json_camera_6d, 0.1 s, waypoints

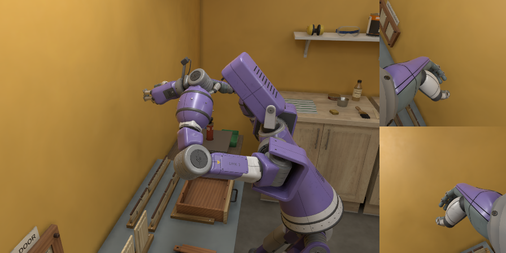R 63 -174 1587, -74 52 -43, -67 -58 46, 27, tips 15 26 124, 24 68 125, 6 68 125, -10 40 66. L -144 -140 1206, -48 -17 86, 77 -55 33, 28, tips 15 -25 124, 24 -68 125, 7 -68 125, -10 -40 66. Base. Camera 1005, -1 -91 -42
{"right": {"position": [0.063, -0.174, 1.587], "rotation": [0.011, -0.628, -0.778, -0.674, -0.579, 0.458], "gripper": 0.027, "thumb": [0.015, 0.026, 0.124], "index": [0.024, 0.068, 0.125], "middle": [0.006, 0.068, 0.125], "ring": [-0.010, 0.040, 0.066]}, "left": {"position": [-0.144, -0.140, 1.206], "rotation": [-0.414, -0.820, -0.394, 0.772, -0.546, 0.326], "gripper": 0.028, "thumb": [0.015, -0.025, 0.124], "index": [0.024, -0.068, 0.125], "middle": [0.007, -0.068, 0.125], "ring": [-0.010, -0.040, 0.066]}, "base": [0.000, 0.000, 0.000]}

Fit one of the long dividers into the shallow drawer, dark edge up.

{"right": {"position": [0.016, -0.144, 1.595], "rotation": [-0.034, -0.643, -0.765, -0.726, -0.511, 0.461], "gripper": 0.028, "thumb": [0.015, 0.025, 0.124], "index": [0.024, 0.069, 0.125], "middle": [0.006, 0.068, 0.125], "ring": [-0.010, 0.040, 0.065]}, "left": {"position": [-0.143, -0.141, 1.206], "rotation": [-0.415, -0.820, -0.393, 0.771, -0.547, 0.326], "gripper": 0.028, "thumb": [0.015, -0.025, 0.125], "index": [0.024, -0.069, 0.125], "middle": [0.007, -0.068, 0.125], "ring": [-0.010, -0.040, 0.066]}, "base": [0.000, 0.000, 0.000]}
